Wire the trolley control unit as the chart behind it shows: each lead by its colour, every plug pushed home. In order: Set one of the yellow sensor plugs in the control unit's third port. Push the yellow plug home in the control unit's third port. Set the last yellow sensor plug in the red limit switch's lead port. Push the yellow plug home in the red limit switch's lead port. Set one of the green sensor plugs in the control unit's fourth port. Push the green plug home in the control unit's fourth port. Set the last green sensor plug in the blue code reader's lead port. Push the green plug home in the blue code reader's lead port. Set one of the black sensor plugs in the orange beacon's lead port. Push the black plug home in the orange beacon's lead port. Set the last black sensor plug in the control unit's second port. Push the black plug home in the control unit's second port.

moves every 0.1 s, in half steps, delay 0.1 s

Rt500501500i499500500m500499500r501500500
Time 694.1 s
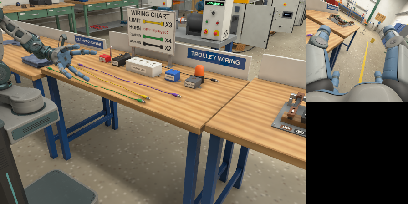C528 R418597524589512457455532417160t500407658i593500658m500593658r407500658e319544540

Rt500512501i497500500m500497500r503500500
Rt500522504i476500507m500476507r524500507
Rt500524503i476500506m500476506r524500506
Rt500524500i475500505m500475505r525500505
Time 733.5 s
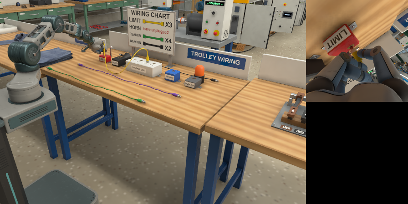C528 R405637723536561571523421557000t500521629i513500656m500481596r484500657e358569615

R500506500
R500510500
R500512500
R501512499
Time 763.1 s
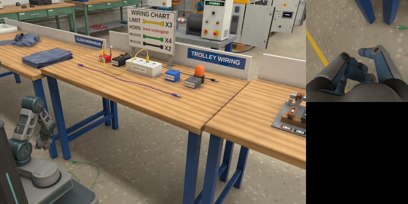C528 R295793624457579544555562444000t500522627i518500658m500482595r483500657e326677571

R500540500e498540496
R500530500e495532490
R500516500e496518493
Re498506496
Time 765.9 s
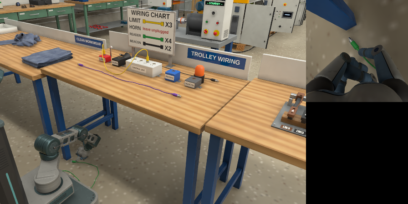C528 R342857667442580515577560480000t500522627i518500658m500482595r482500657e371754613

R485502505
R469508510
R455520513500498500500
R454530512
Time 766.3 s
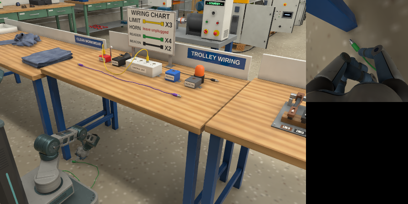C528 R339858668442580515577560480000t500522627i518500658m500482595r482500657e369755614

R463536507501498499500
R479534505
R492528503500500500500
R499518501
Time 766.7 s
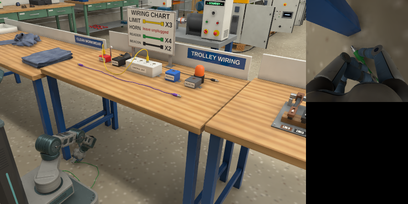C528 R331865670442580514578560482000t500522627i518500658m500482595r482500657e365762615

R500508500
R501506499i501500500
Ri502500501
Ri503500501
Ri489500498r512500498
Ri479500488r521500488
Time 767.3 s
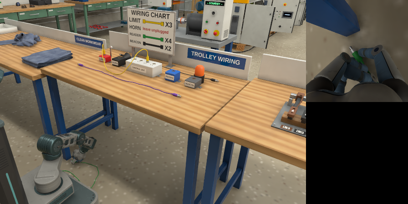C528 R331866670441580514578560482000t500522627i517500657m500482595r482500657e365765614

Ri480500488r520500488
Ri484500490r518501489
Ri486500491r517501490
Rr517501491
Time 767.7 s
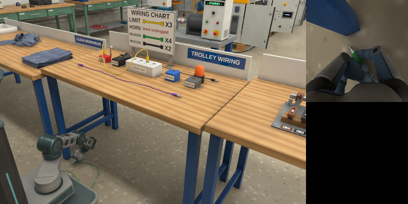C528 R331867670441580513578560482000t500522627i513500656m500482595r484500657e365765614

Rr517501491
Rr517501491
Ri486500492r516501491
Rr516501491
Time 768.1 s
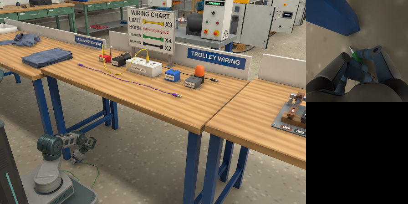C528 R331867670441580513578560481000t500522627i513500655m500482595r484500657e365765614

hold
hold
R501498501e494498497
R501490501e493490499
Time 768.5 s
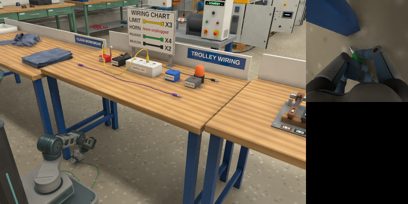C528 R331867670441580514578560481000t500522627i513500655m500482595r484500657e365765614

R501480501
R501474501
R500476500
R499482499
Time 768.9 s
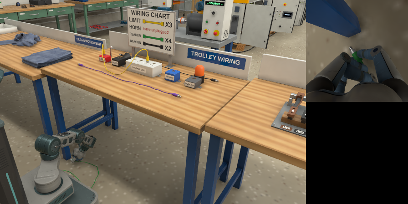C528 R331863670442580514578560481000t500522627i513500655m500482595r484500657e364762614

R499490499
R500496500
hold
hold
Ri487500495r513500497
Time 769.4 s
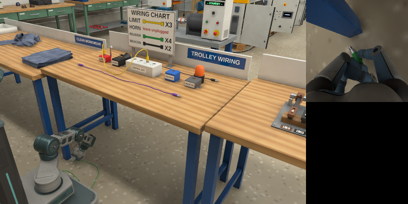C528 R331861670442580514578560481000t500522627i513500655m500482595r484500657e364759615

Ri480500487r520500488
hold
Rr521500487
Ri481500488r521500487
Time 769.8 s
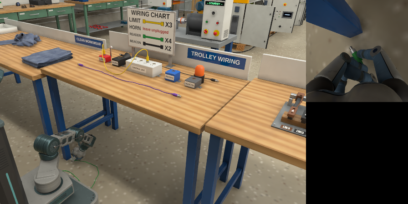C528 R331861670442580514578560481000t500522627i512500655m500482595r483500657e364759615

hold
Ri482500489
hold
hold
R500484492
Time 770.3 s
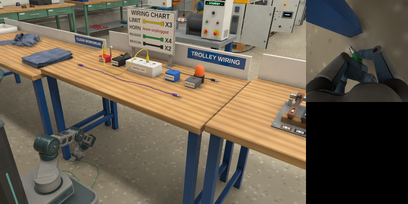C528 R331861670442580514578560481000t500522627i512500655m500482595r483500657e364759615

R498466482
R493444469500504500500
R487428452500510500500e477400478
R480416443500516500500
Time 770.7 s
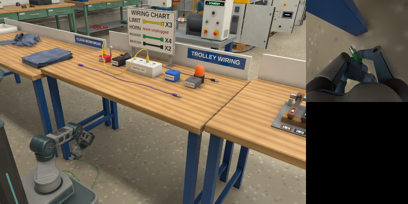C528 R330852665442580516577560480000t500522627i512500655m500482595r483500657e362749614

R471416437500522500500
R465420435499524501500
R459422435499524501500
R457424438499524501500e454408435
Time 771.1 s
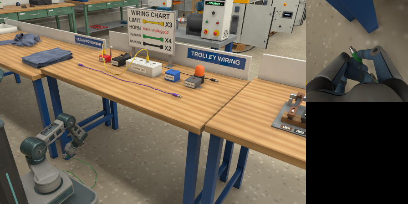C528 R324835652445579526573561468000t500522627i512500655m500482595r483500657e356725605

R452424437499524501500
R447426437499522501500
R444428440499522501500
R438432443499524501500
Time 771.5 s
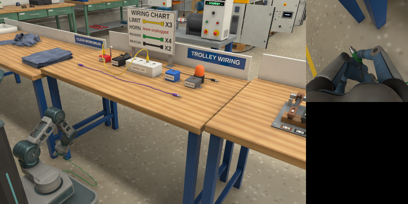C528 R314818639450579535565561455000t500522627i512500655m500482595r483500657e345705590

R437436444499524501500
R437442450500518500500
R442452460500514500500
R454466473500508500500
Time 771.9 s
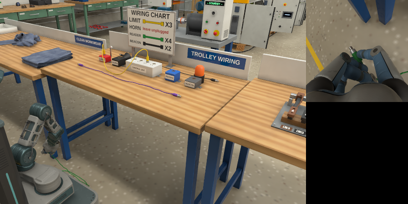C528 R301805628456579543557561446000t500522627i512500655m500482595r483500657e332690576

R468478484499504501500
R486488492
hold
hold
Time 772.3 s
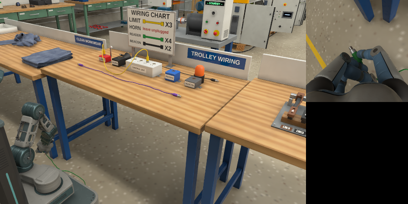C528 R295801624457579544555561444000t500522627i512500655m500482595r483500657e325685569

hold
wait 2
R500498500e500496503
R500492500e501492501
R500484500e500484500
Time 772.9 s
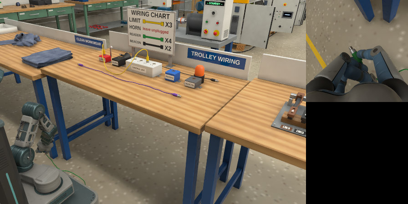C528 R295801624457579544555561444000t500522627i512500655m500482595r483500657e325685570

R500476500e500476500
R500470500e499468501
R500466500e501466501
R500460500e498462496
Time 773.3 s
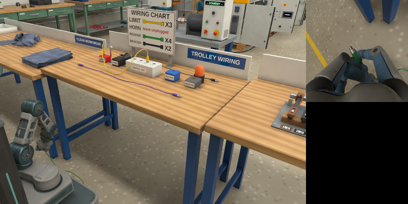C528 R295795624457579544555561444000t500522627i512500655m500482595r483500657e325680570

R500452500e497458489
R500456500e497460492
R501466501e499466499
R500468500e501468501
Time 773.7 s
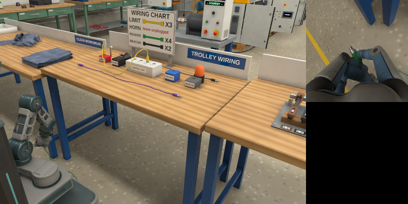C528 R295786624457579544555561444000t500522627i512500655m500482595r483500657e324672568

R500466500e500466503
R500462500e500462500
R500462500e501462501
R500464500e500464500
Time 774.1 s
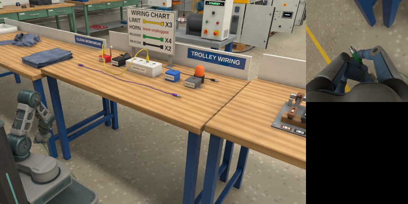C528 R295778624457579544555561444000t500522627i512500655m500482595r483500657e324664568

R500468500e500468500
R500466500e499468499
R500464500e500466500
R500462500e500462500
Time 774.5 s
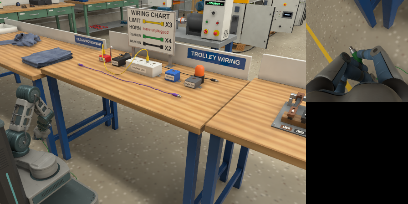C528 R295771624457579544555561444000t500522627i512500655m500482595r483500657e324657568

R500462500e500462500
R500466500e499464501
R500466500e501464501
R500462500e500462500
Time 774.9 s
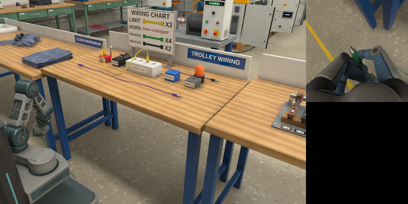C528 R295764624457579544555561444000t500522627i512500655m500482595r483500657e324649568

R500462500e500464500
R500462500e500464500
R501466501e501464501
R501466499e500466500
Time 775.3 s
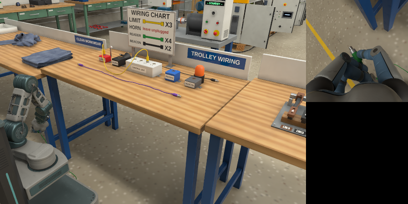C528 R295755624457579544555562444000t500522627i512500655m500482595r483500657e324641568

R501464499e499464499
R500460500e500460500
R501460501e500460503
R500458500e500458500
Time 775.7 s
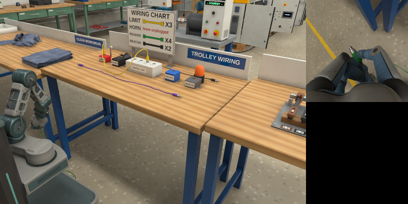C528 R295748624457579544555561444000t500522627i512500655m500482595r483500657e324633568

R499456499e500458500
R499456499e499456499
R500458500e500458500
R500460500e501460501
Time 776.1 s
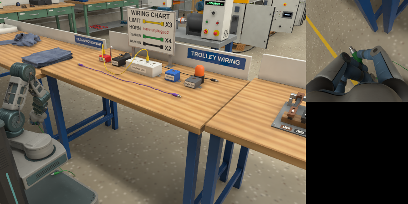C528 R295738624457579544555562444000t500522627i512500655m500482595r483500657e324624568

R500462500e501462501
R500466500e500466500
R501468501e500470500
R500466500e499468499
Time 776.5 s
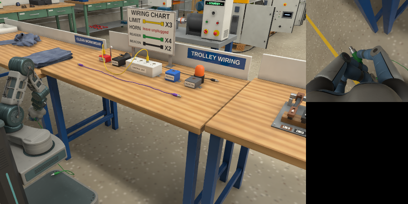C528 R295731624457579544555561444000t500522627i512500655m500482595r483500657e324616568

R500464500e500464500
R500462500e500462500
R501464501e501464501
R501466499e500466500
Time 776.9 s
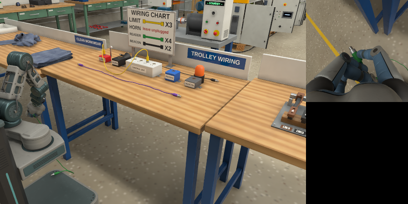C528 R295723625457579544555561444000t500522627i512500655m500482595r483500657e324609568

R500466500e500466500
R500464500e500464500
R500462500e499464499
R500462500e500462500
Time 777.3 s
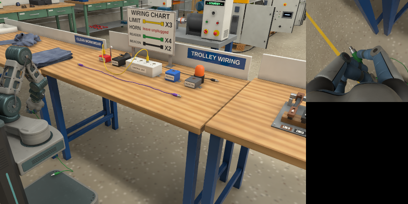C528 R295716625457579544555561444000t500522627i512500655m500482595r483500657e324601568

R500462500e500462500
R501464499e500464500
R501464499e500464500
R500466500e502464504
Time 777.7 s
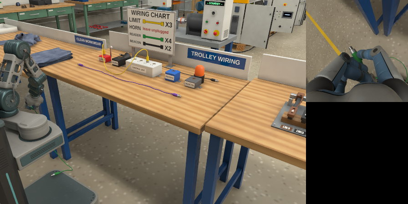C528 R295708624457579544555561444000t500522627i512500655m500482595r483500657e324593568

R500470500e503468508
R500476500e503474508
R500484500e502482504
R500492500
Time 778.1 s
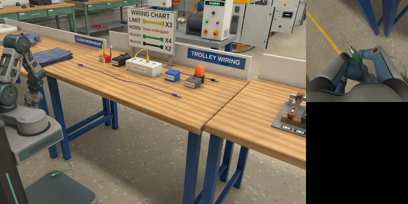C528 R295702624457579544555562444000t500522627i512500655m500482595r483500657e325586570

hold
hold
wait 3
R500498500
R500492500e500494500
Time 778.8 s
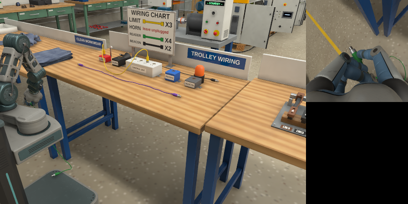C528 R295701624457579544555561444000t500522627i512500655m500482595r483500657e325585570

R500482500e500482500
R500472500e499472499
R500462500e496462493
R500452500e497456492
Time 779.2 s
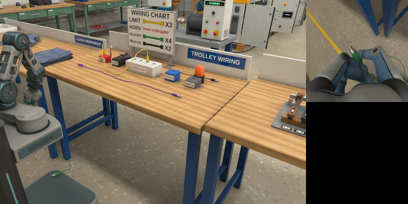C528 R295698624457579544555561444000t500522627i512500655m500482595r483500657e325582569

R501452499e498454496
R503454500e501456499
R500458500e500458500
R500460500e500460503
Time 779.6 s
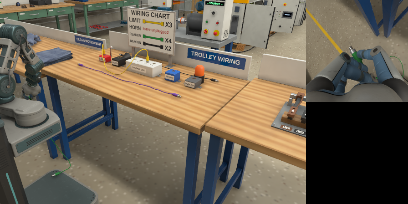C528 R295688624457579544555561444000t500522627i512500655m500482595r483500657e324573568

R500458500e500458500
R500458500e500458500
R500458500e500458500
R500458500e500458500
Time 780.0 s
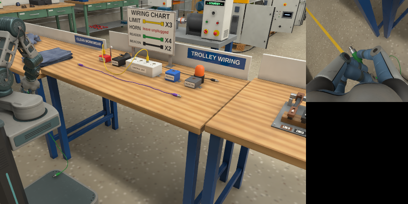C528 R295679624457579544555562444000t500522627i512500655m500482595r483500657e324564568

R500458500e500458500
R500460500e500460500
R501462501e500462500
R501464501e501464501
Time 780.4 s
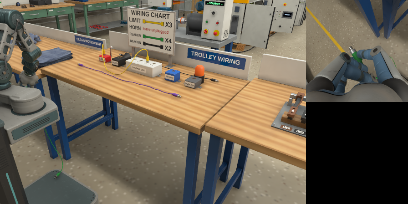C528 R295670624457579544555561444000t500522627i512500655m500482595r483500657e324555568

R500464500e500464500
R500466500e500466500
R500466500e500468500
R501472499e502470504
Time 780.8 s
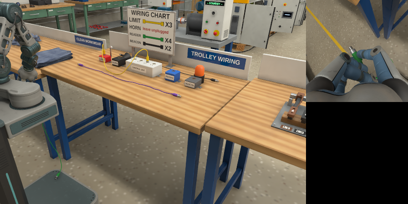C528 R295663625457579544555561444000t500522627i512500655m500482595r483500657e324547568

R500482500e502476510
hold
hold
hold
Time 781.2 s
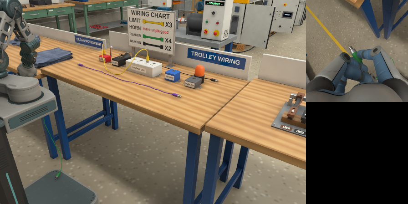C528 R295659625457579544555561444000t500522627i512500655m500482595r483500657e325543570

hold
hold
hold
hold
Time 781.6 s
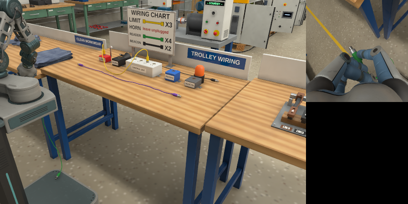C528 R295659625457579544555561444000t500522627i512500655m500482595r483500657e325543570

hold
hold
hold
R507478507
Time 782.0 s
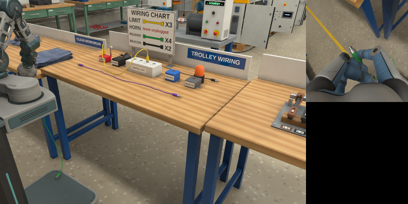C528 R295659625457579544555561444000t500522627i512500655m500482595r483500657e325543570

R516452515503500500500
R526422525506498500500
R537400531506498500500
R547390535507498498500
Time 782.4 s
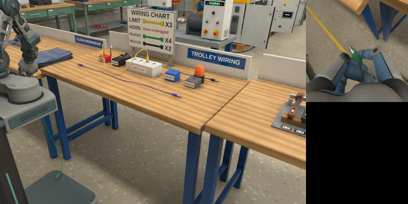C528 R298649628457578545556563445000t500522627i512500655m500482595r483500657e324538564

R554390536508496497500
R562394536513496495500
R573400536514496494500
R586412534517496491500
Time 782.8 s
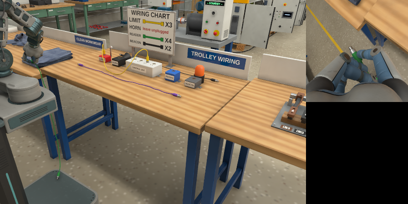C528 R309626635458576550558565451000t500522627i512500655m500482595r483500657e322531553

R599426532517498488500
R610440523519500485500
R615450514519502482500
R619456504519504479500
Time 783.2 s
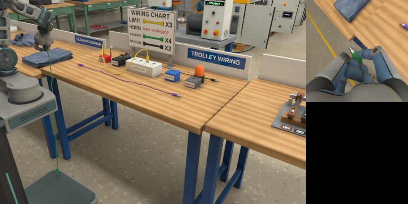C528 R330610641464573558565565460000t500522627i512500655m500482595r483500657e325530552

R620462500518504478500
R623466494515506475500
R624470490513508474500e524504501
R621472484512508473500
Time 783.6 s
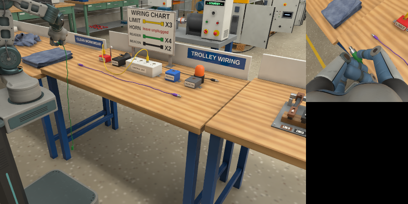C528 R356601642477570568574558465000t500522627i512500655m500482595r483500657e330529553

R618474479510508471500
R624478476509508470500
R623480470506508470500
R619482463503510467500
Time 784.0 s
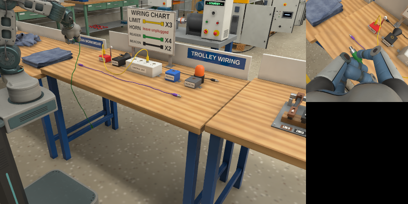C528 R383596638495567574582544465000t500522627i512500655m500482595r483500657e335530553

R617488456500510467500
R613492446497508468500
R610496438496510466500e522506494
R607498432493510466500e522506491
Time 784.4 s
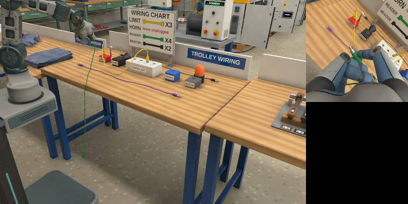C528 R409593629516565575588524460000t500522627i512500655m500482595r483500657e341530554

R602498431490508469500e525506493
R605500428488510469500
R605500428486510471500
R602498428485508472500
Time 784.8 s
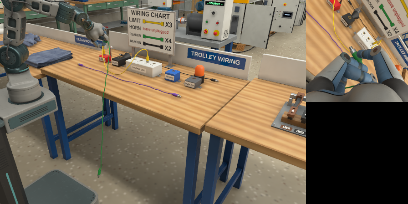C528 R432593614535563569589501454000t500522627i512500655m500482595r483500657e346532553

R605500428484508477500
R605500428484510477500
R602500428481510477500
R601500430479508478500
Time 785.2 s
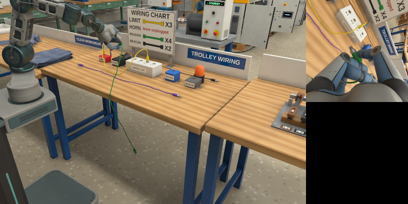C528 R455593598551563559584479450000t500522627i512500655m500482595r483500657e356533553

R604500430478506480500e556520492
R605500428478504480500e562524489
R603498427477504481500e566526491
R605500428475504483500
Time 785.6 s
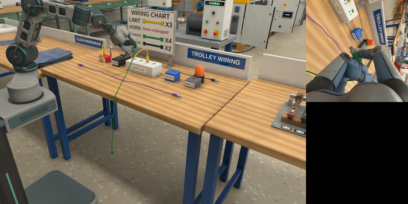C528 R477593583563562547577459452000t500522627i512500655m500482595r483500657e369537551

R605502431475502483500
R603502427475500483500
R602502426474500484500
R602502426474498487500
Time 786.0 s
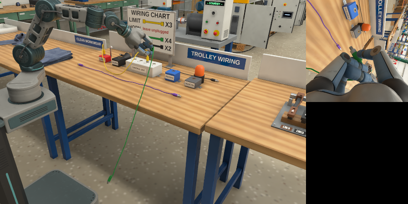C528 R500593567571562535571442460000t500522627i512500655m500482595r483500657e385543549

R602504426473498488500
R602506423473498488500e585542476
R599506423474496490500e584544471
R591504429476496491500e580542470
